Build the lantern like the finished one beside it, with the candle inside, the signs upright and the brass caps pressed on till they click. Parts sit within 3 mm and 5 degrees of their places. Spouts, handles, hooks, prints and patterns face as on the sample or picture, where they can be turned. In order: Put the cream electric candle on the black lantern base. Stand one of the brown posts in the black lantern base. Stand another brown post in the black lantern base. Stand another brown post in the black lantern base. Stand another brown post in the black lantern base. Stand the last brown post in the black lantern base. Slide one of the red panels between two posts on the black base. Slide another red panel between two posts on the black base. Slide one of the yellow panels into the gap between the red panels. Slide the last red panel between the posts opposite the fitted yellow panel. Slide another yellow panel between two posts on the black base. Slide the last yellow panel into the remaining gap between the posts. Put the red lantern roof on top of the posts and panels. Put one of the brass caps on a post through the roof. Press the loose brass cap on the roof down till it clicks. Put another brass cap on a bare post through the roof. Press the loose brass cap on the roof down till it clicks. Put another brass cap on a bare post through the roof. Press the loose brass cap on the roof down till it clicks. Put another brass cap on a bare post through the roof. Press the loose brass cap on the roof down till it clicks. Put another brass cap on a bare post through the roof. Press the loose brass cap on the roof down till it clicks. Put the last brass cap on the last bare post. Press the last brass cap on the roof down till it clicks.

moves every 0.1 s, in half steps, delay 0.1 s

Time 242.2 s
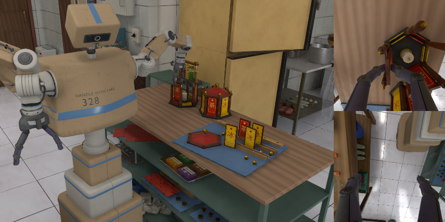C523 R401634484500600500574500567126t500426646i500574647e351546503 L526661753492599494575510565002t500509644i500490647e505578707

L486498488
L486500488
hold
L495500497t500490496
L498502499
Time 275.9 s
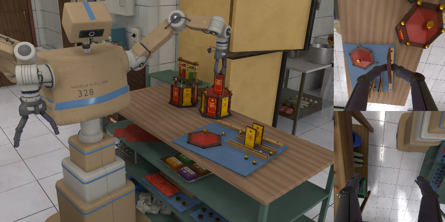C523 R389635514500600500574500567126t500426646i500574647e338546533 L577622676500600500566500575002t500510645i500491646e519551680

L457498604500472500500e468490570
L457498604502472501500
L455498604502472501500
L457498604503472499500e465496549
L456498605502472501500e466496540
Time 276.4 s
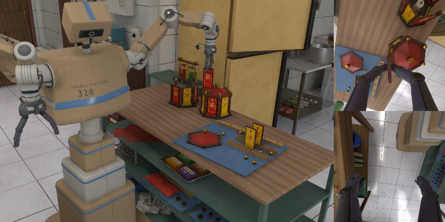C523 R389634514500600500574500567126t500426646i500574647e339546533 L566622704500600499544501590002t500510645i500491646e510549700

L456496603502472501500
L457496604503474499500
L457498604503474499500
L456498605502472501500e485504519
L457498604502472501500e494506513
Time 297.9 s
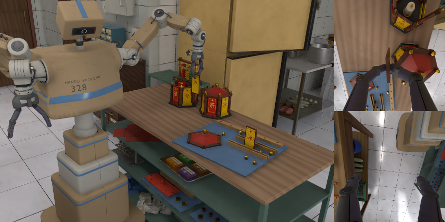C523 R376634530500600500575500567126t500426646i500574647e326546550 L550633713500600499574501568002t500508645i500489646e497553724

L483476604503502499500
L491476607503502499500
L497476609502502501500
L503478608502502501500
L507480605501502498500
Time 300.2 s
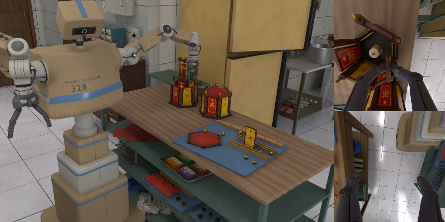C523 R376634530500600500575500567126t500426646i500574647e326546550 L550659767500600500576500565002t500508645i500489646e502575737

hold
L497496501
hold
hold
L498498506
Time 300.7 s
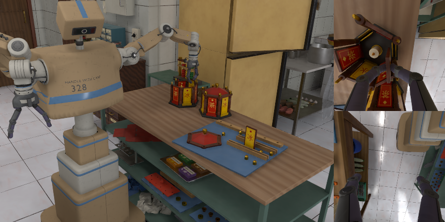C523 R376634530500600500575500567126t500426646i500574647e326546550 L550659768500600500576500565002t500508645i500489646e502575737

L500498514
L504500522499500502500
L507500529499500504500
L507502526
L502500518
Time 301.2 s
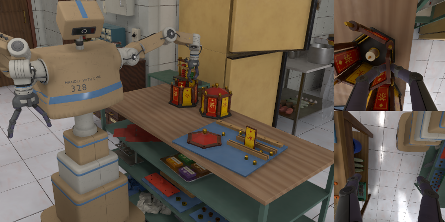C523 R376634530500600500575500567126t500426646i500574647e326546550 L551660773498600499576502565002t500508645i500489646e507580735

L499498509500500500500
L498498503
L497500501
L496500499
L496502499
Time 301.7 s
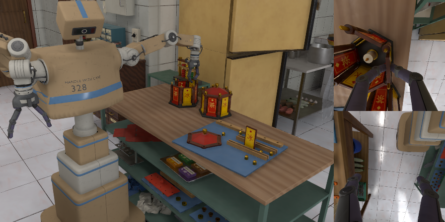C523 R376634530500600500575500567126t500426646i500574647e326546550 L552661774497600499576503565002t500508645i500489646e509583734

hold
L498502499
L498504499
L497508501
L497510501
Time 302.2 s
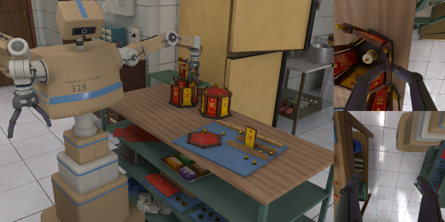C523 R376634530500600500575500567126t500426646i500574647e326546550 L552662774497600499576503565002t500508645i500489646e509584734

L497512501
L497512501
hold
hold
hold
hold
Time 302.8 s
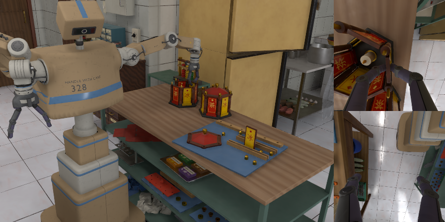C523 R376634530500600500575500567126t500426646i500574647e326546550 L552665774497600499576502565002t500508645i500489646e509586735

hold
Lt500493497i500512495
Lt500501500i500501500
Lt500502500i500498500
Lt500504500i500496500
Lt500509500i500493500
Lt500510500i500492500
Lt500507500i500496500
Lt500502500
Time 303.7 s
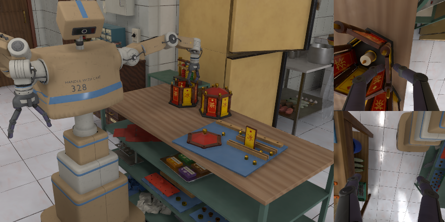C523 R376634530500600500575500567126t500426646i500574647e326546550 L552666774497600499576503565020t500518646i500481646e509586735

hold
L496498499
hold
hold
L497488501
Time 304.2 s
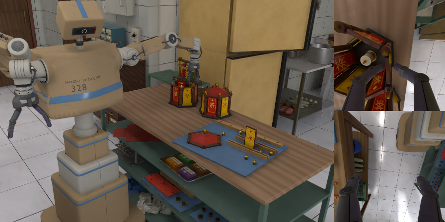C523 R376634530500600500575500567126t500426646i500574647e326546550 L552666774497600499576502565021t500519646i500481646e509586735

L498472499
L498444499
L496416499
L496400499
L496392499
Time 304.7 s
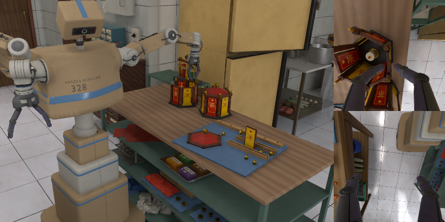C523 R376634530500600500575500567126t500426646i500574647e326546550 L552652774498600499576502565021t500519646i500481646e508580733

L496406499
L496434499
L497462501
L497482501
hold
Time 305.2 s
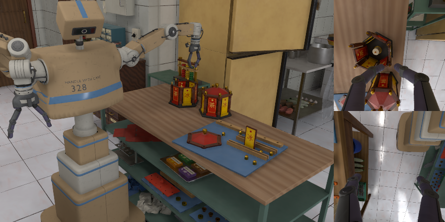C523 R376634530500600500575500567126t500426646i500574647e326546550 L552634774497600499576502565021t500519646i500481646e508572729

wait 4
L494498501
hold
hold
hold
B501500500
B505500500
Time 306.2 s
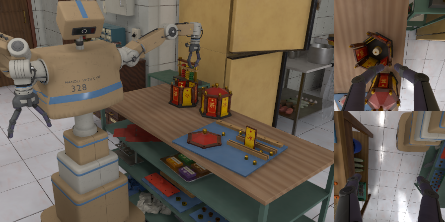C523 R376634530500600500575500567126t500426646i500574647e326546550 L552634774497600499576502565021t500519646i500481646e508572729

B512499500
B518498500
B524498500
B530498501
B535497501
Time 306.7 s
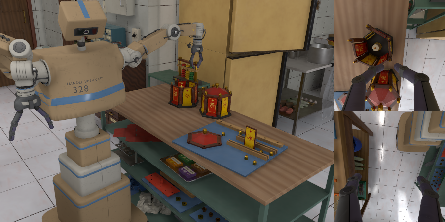C523 R381634524500600500575500567126t500426646i500574647e331546544 L556634769498600499576502565021t500519646i500481646e513572723

B540497500
B544497500
B547496501
B549496501
B552496500
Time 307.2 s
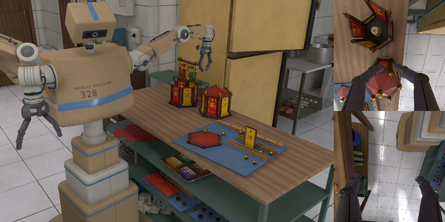C523 R395634507500600500574500567126t500426646i500574647e345546527 L569635752497600499576502565021t500519646i500481646e526572706

B552496500
B551496501
B551496501
B551496501
B548496501
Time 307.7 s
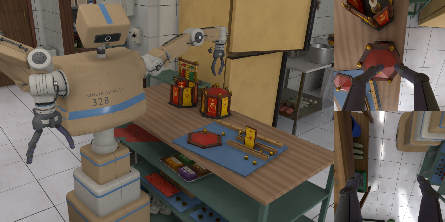C523 R412634485500600500574500567126t500426646i500574647e362546504 L586634730497600499576502565021t500519646i500481646e543572684

B544496500
B541497500
B538497500
B533497501
B527498501
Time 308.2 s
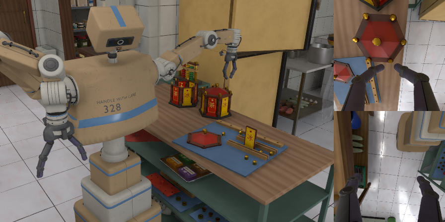C523 R427634466500600500574500567126t500426646i500574647e376546485 L600634711497600499576502565021t500519646i500481646e557572665

B521499500
B515499500
B509499500
hold
hold
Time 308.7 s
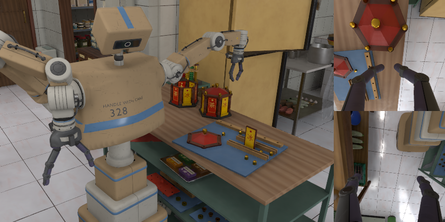C523 R433634457500600500574500567126t500426646i500574647e383546477 L606635703497600499576503565021t500519646i500481646e563572657

hold
hold
hold
L498500482
L497502464
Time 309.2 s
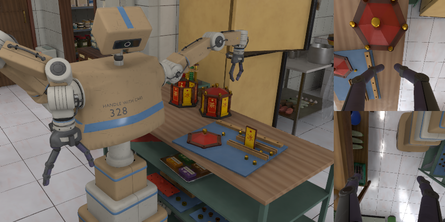C523 R433634457500600500574500567126t500426646i500574647e383546477 L607635703497600499576502565021t500519646i500481646e563572657

L497506436
L498512410
L496512394500502500500
L494512393
L496512394498502499500
